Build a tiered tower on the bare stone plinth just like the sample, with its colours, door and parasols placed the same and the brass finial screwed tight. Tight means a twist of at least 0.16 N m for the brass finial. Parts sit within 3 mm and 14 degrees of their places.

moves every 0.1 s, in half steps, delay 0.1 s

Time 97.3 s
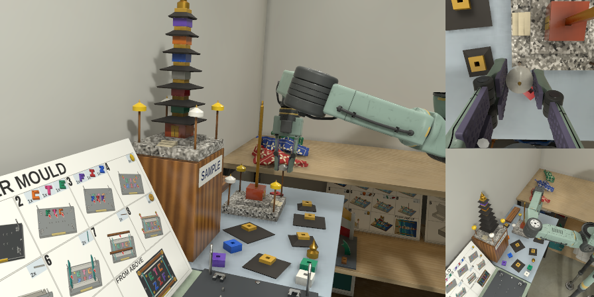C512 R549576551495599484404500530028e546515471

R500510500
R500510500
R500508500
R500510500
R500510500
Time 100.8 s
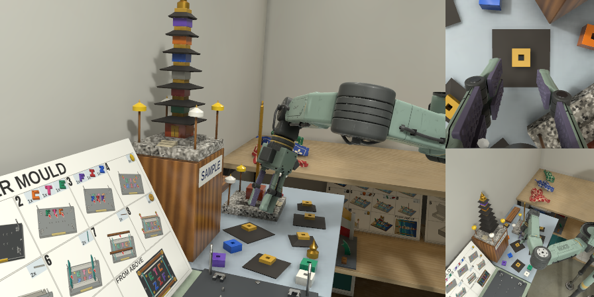C512 R526589499469592474437500577040e560520426

R497508499
hold
hold
R495510498
R490522494
R487532491
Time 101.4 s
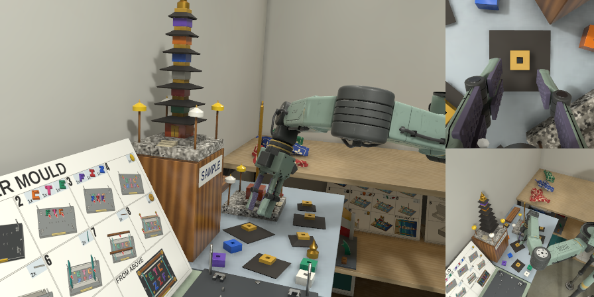C512 R525592498469591474437500577040e560521426

R487532491498500501494
R490524494
R494516496
R498508496
hold
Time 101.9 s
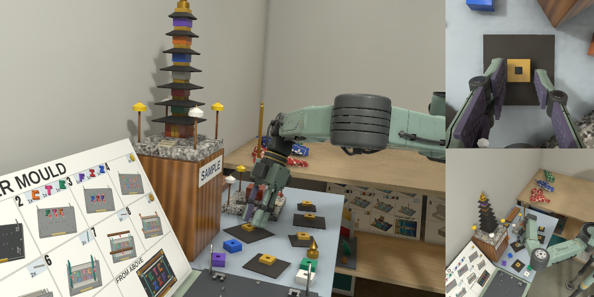C512 R523598497469591474437500577034e560524426

R500500500
R500500500500500500486
hold
R500500500
hold
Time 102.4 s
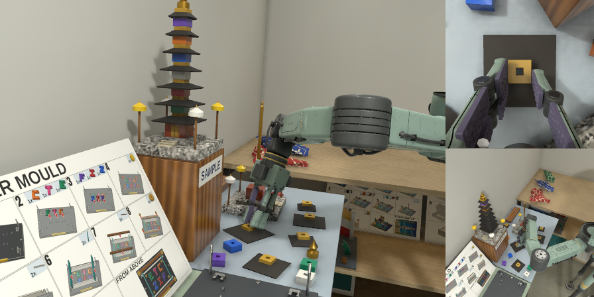C512 R523598496468591474437500577028e560524426

hold
hold
R500500500501500502490
hold
hold
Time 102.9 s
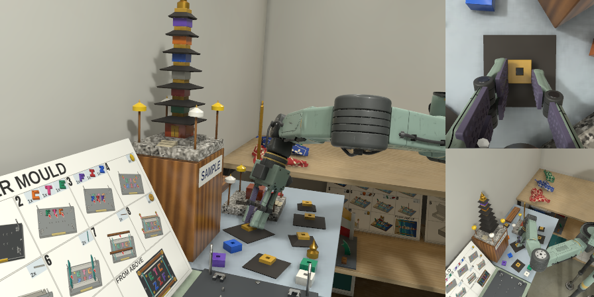C512 R523598496468591474437500577028e560524426

hold
hold
R501482502
R505458502
R513426505500504500500
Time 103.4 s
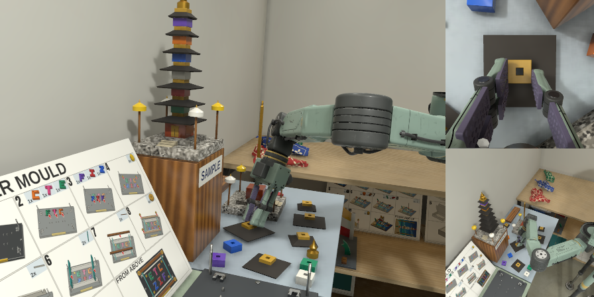C512 R523594497468591474437499577027e560522425

R519404509500508500500e517452494
R522388514496518502500e519448493
R526382517495528504500e524444495
R525384521495536504500e525450493
R524384524497540504500
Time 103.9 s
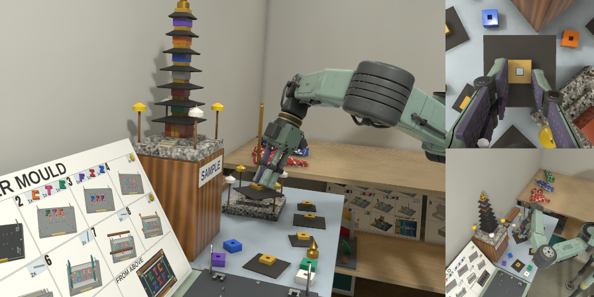C512 R529566501461590480453499588027e566508424

R522384527497542504500
R520384533499542503500
R517386536498540501500
R515386542500540500500
R510388549499542498500
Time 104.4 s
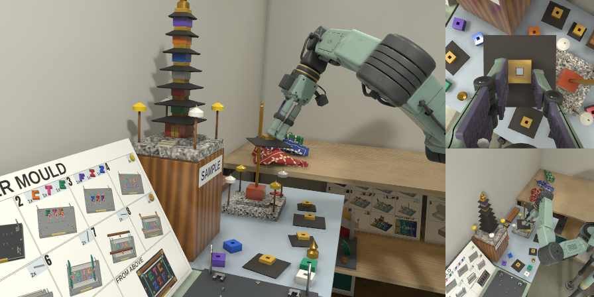C512 R535536509454589495488500599027e570499424

R507392552499542498500
R500396562500542496500
R497404570500540496500
R489422580500532496500
R485444585499524498500
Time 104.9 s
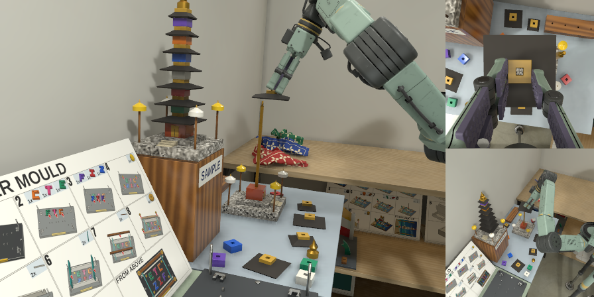C512 R535510526459591510523500597027e566492438

R484486574499514498500
R485522558
R489544532
R493546514
R497532504
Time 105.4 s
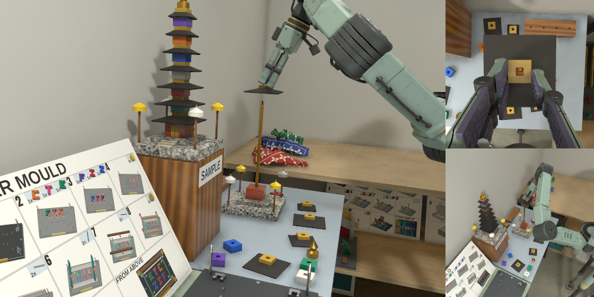C512 R531514539461591512529500596027e561492448

hold
hold
hold
R499508498500502500500
R499518498
R499524498
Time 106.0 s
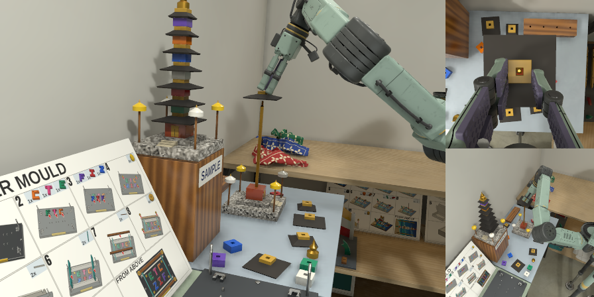C512 R531517539461591512530500595027e560494447

R500524500
R501526502
R500530500
R500544500
R500562500
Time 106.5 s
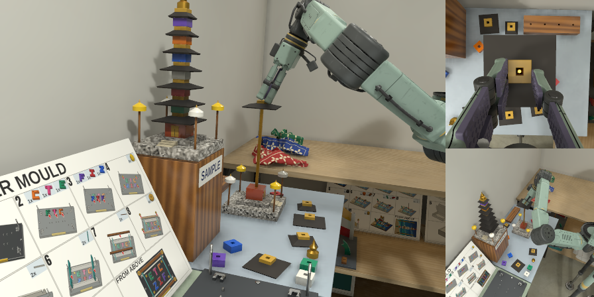C512 R531524539461591512530500595027e559497445

R500580500
R500594500
R502604499e484548485
R502608499e483552488
R500608500e484552490
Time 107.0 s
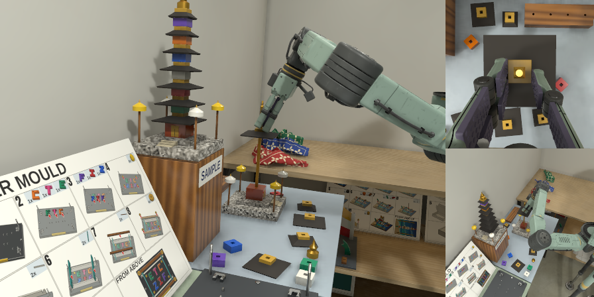C512 R531548539460591512530500595027e555508442

R500608500
R502596499
R502586499
R502572499
R500554500
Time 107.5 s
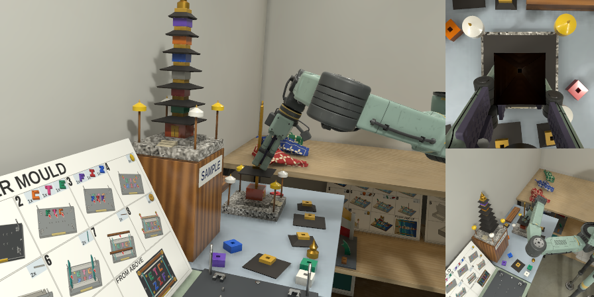C512 R531574539461591512530500595027e552519441

R500534500
R500520500
R500508500
hold
hold
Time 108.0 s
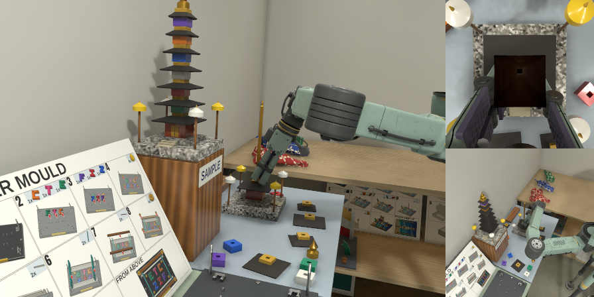C512 R531581539461591512530500595027e552521441

R500500500500500500515
R500500500500500500513
hold
hold
hold
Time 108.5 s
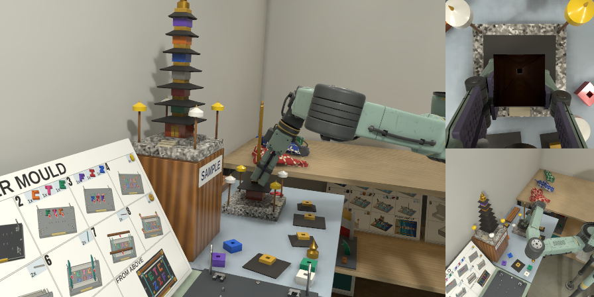C512 R531581539461591512530500595041e552521441

hold
R516492492
R535482486
R556464474
R573450463499500494504e521478466
R581440451495502485500e525478464
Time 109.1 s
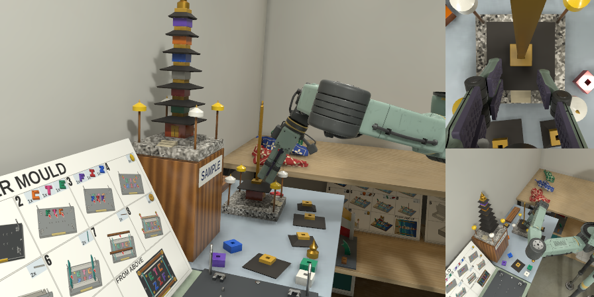C512 R540576535461591513530500595041e555517436

R582438444490502474500e525480464
R577440437487504464500
R572442433487504458500
R565446423483504455500
R557456415483506455500e537488456
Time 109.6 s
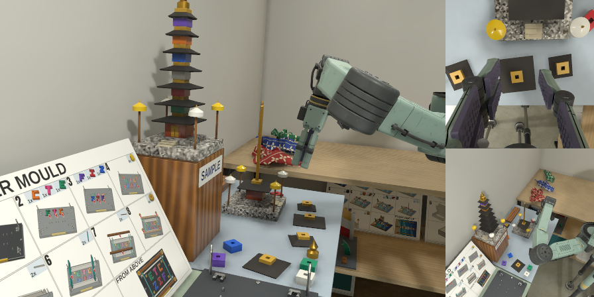C512 R560560519487599505533499595045e562514426

R545470404483506455500e553478444
R532484394482504458500e566472438
R511504391483504459500e568476442
R493522391483504459500e556488454
R474540393483504459500e541490470
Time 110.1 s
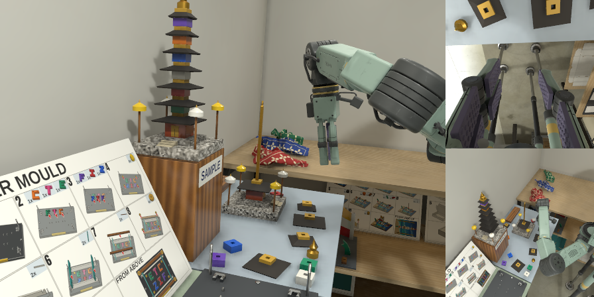C512 R568556492524597491537500593045e578510411

R458554401485506463500e517502485
R447566410486506469500e502498499
R441574417488504475500e489508505
R437578423491502485500e486524502
R435584429495502494500e488516503
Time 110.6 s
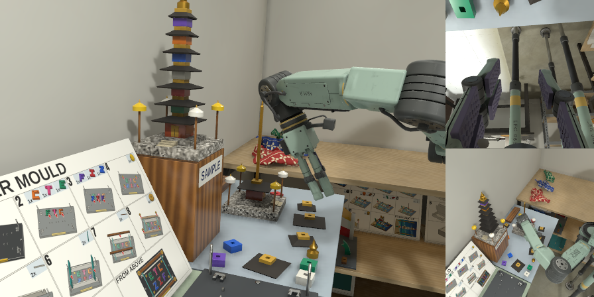C512 R556572468550584479540499592045e579512409

R440584438497502499500e490514502
R446578446e487526501
R462566461
R477548475
R490526489
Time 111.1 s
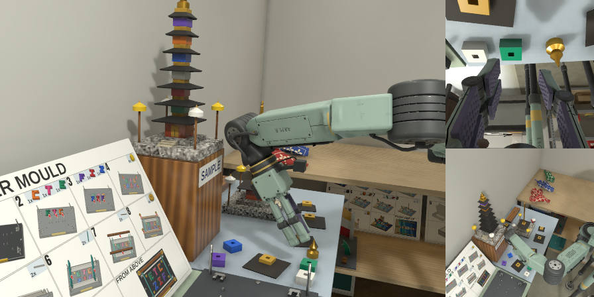C512 R543590455552583478540499592045e576519409

hold
hold
hold
R505512496
R511522490
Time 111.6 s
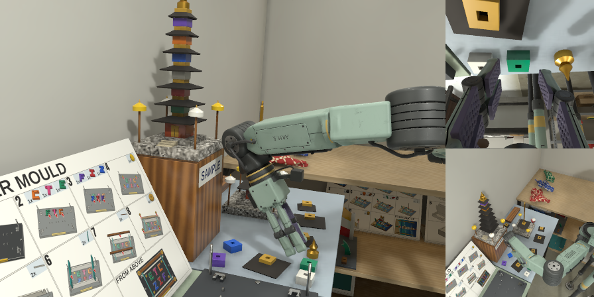C512 R543593454551583477541500591045e576520409

R515530491
R515530491500498500494
R513524494
R509514496
R505506497
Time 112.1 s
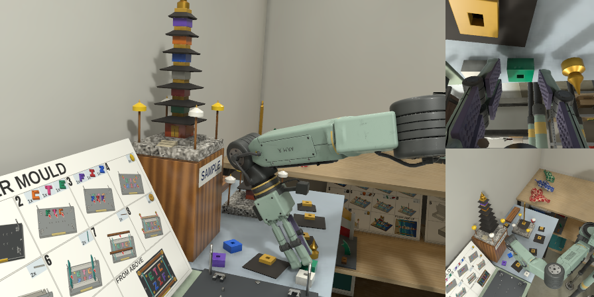C512 R546599452551583478540500592039e578523406

R502502499
hold
R500500500500500500486
hold
hold
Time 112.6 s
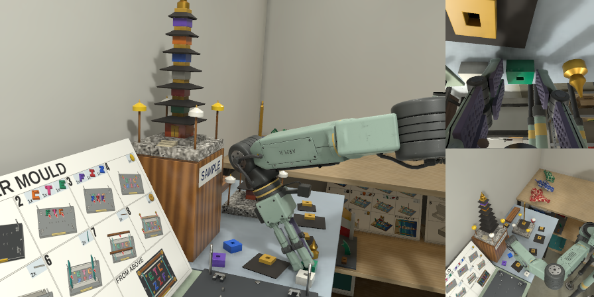C512 R547600452551583478540500592032e578523406

hold
hold
hold
R500500500500500500490
hold
